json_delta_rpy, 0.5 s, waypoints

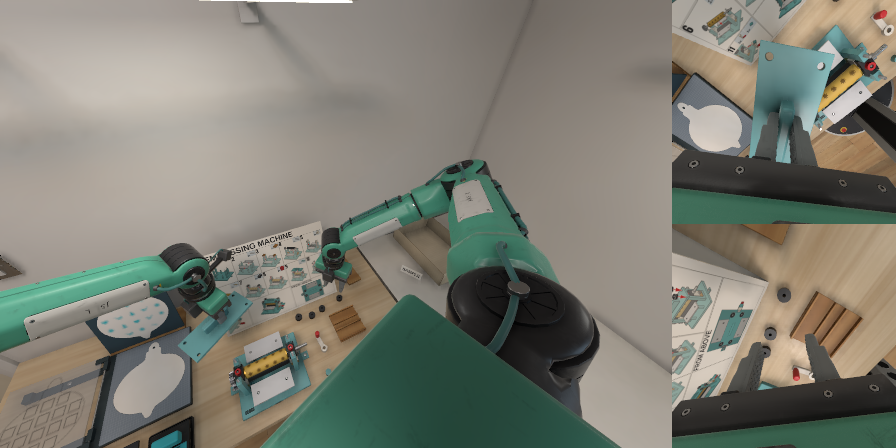R 470 -386 138, 0 0 -100, -94 -35 0, 48. L 544 -50 262, 1 -1 -100, -96 -28 -1, 13. Base. Camera 118 -61 844, 54 -52 -66, -69 -73 0

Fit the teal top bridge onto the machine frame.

{"right": {"position": {"x": 1.6, "y": -32.2, "z": -90.6}, "rotation": {"roll": 0.0, "pitch": 0.1, "yaw": 21.4}}, "left": {"position": {"x": -105.1, "y": -46.1, "z": -74.7}, "rotation": {"roll": -0.1, "pitch": 0.2, "yaw": -32.7}, "grip": 0.00}, "base": {"forward": 0.0, "left": -0.1, "turn_left": 0.0}}
